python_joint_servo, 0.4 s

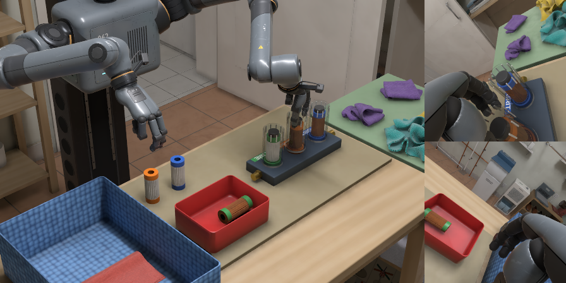R joints 62 85 -40 113 -103 77 -136, 536 -210 1077, 0 0 -100, 100 0 0, 49, tips 17 14 123, 26 79 125, 6 80 125, -13 40 67. L joints 108 49 -112 84 110 -103 164, 597 255 985, 0 0 -100, 50 -87 0, 50, tips 16 -12 124, 26 -78 125, 6 -79 124, -13 -42 57. Torso joints 612. Base. Camera 1737 -1021 1990, -64 54 -54, 65 76 -1
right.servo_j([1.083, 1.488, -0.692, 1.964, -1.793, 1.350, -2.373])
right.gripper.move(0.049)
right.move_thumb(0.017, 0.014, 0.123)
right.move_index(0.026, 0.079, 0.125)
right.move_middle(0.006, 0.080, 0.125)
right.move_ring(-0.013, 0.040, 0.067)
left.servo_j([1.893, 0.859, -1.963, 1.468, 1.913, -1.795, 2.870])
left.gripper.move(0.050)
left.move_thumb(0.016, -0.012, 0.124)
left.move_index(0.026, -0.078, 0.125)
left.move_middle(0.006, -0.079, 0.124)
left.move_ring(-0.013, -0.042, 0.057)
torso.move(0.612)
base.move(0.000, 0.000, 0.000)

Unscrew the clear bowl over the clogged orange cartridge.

right.servo_j([1.080, 1.492, -0.691, 1.966, -1.791, 1.348, -2.373])
right.move_index(0.027, 0.079, 0.125)
right.move_ring(-0.013, 0.040, 0.066)
left.servo_j([1.897, 0.860, -1.960, 1.469, 1.911, -1.799, 2.864])
left.gripper.move(0.037)
left.move_thumb(0.016, -0.015, 0.124)
left.move_index(0.026, -0.077, 0.125)
left.move_middle(0.006, -0.077, 0.124)
base.move(0.000, 0.000, -0.001)
